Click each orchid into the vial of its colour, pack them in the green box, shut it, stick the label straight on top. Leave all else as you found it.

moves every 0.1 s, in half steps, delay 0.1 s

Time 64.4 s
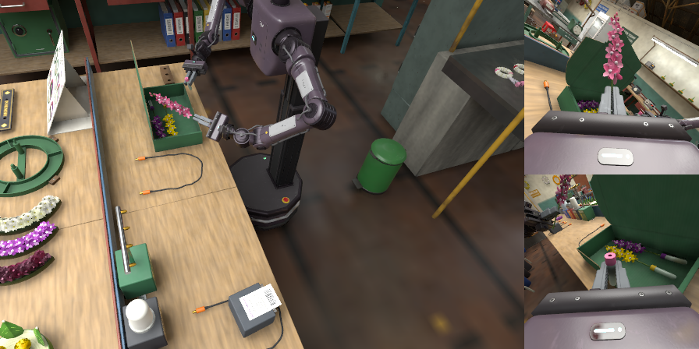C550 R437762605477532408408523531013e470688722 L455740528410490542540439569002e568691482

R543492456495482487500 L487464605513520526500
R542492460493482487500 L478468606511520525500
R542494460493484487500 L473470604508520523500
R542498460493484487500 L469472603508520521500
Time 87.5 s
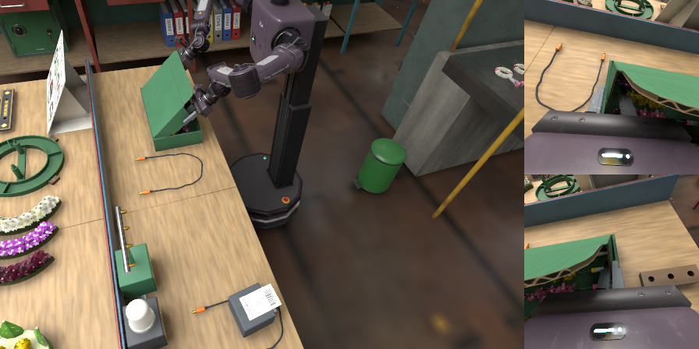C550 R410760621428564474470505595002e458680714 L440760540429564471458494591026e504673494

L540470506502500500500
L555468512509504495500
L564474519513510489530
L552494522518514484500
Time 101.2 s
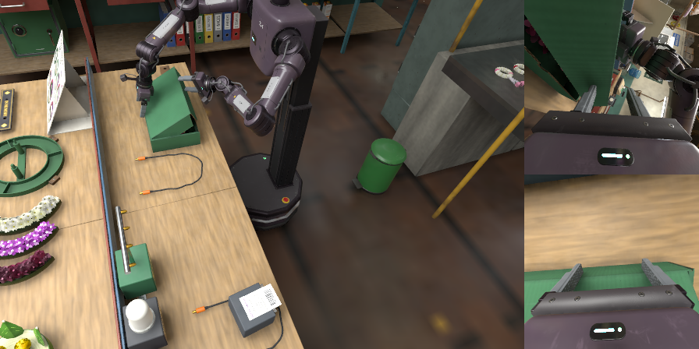C550 R383781577475596490465500594110e437687643 L433750589411531533463408485056e520713494

L490520497507498475500
L488520497509496475494e488486499
L488528497509496473500
L487534495507496475488
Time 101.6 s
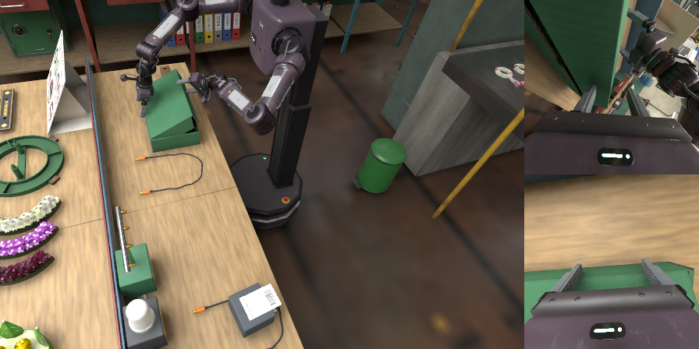C550 R383781577475596490465500594110e437687643 L433754589419547535445420479056e520709492

L487544493507496475500
L491552493507498477500
L498556496503498486500
L510552501503498494505
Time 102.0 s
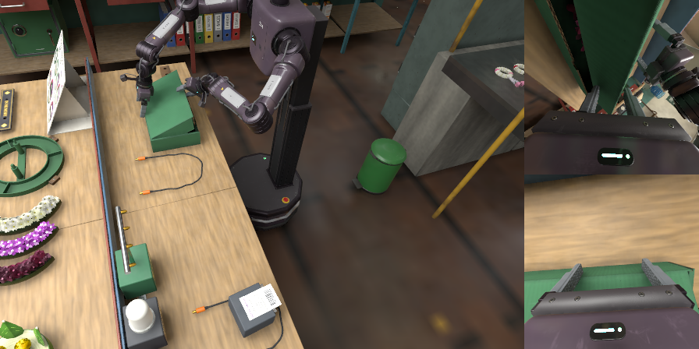C550 R383781577475596490465501594110e437687643 L432763589429560538430434473046e517710494

L523536507503498490500
L537518512504498484500e498500502
L535528512503498486500
L527546511503500492500
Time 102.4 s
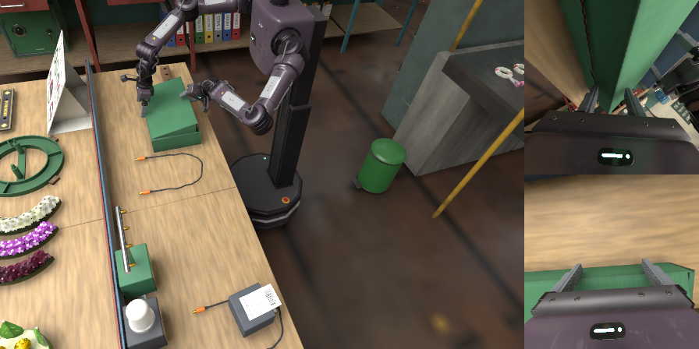C550 R383782578476597490464500593110e437687643 L436771590434564540425441471051e518712495

L517548506
L508538503500500498500
L504532502
L502528502
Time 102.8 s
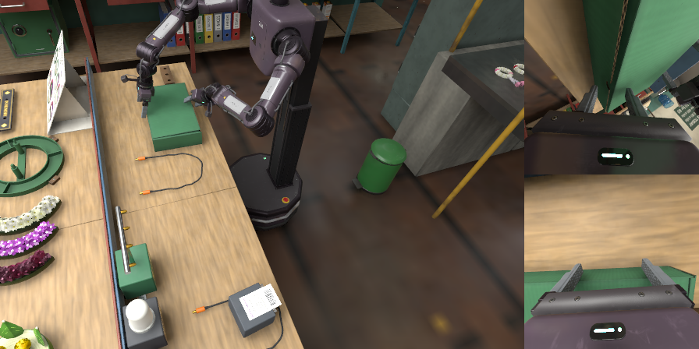C550 R384782578476597491464500593110e437687643 L440780592436566541423444470051e520716496

L502518500
hold
hold
hold
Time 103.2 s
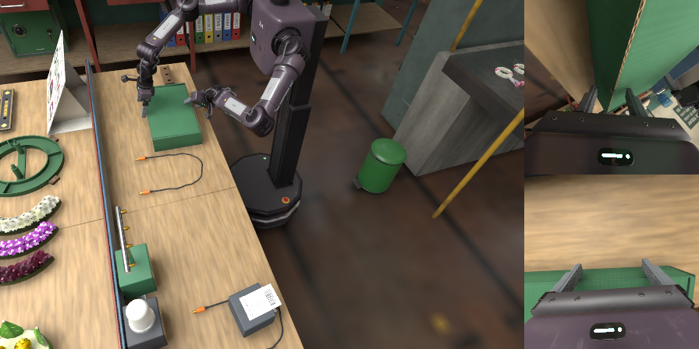C550 R384782578476597491464500593110e437687643 L439781592435564541424443469052e520717497

hold
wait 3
R502496502 L510484501500500498500
R502494502 L518456500500500500500e504480484
R502492502 L526436481500498502500
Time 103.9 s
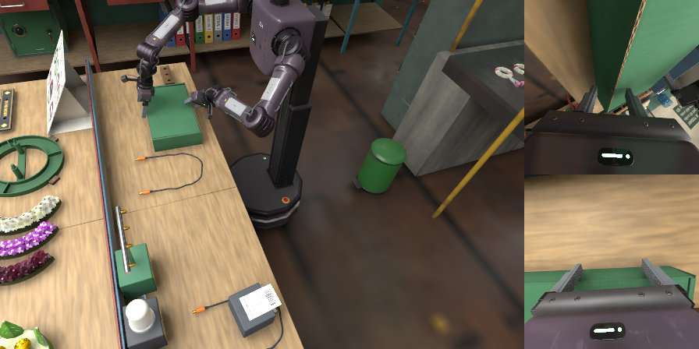C550 R384782578476597491464500593110e437687643 L440781592435565541424443470051e520717496

R504490502 L543442454
R504488500 L554462431498496502500
R504488500 L555482415496496504479
R502488500 L554492409496496504500
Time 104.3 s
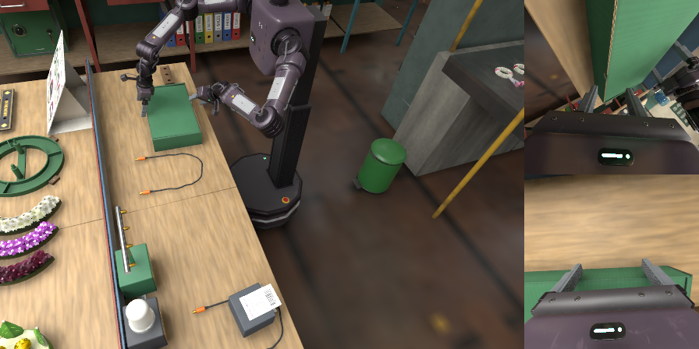C550 R384781578476597491464500593110e437686644 L449769583434564539425442469051e531708488

R500486502 L554492409496496504500
R500486502 L554492409496496504500
R502486502 L554494411496496504500
R502484502e501488492 L554494411496496504500
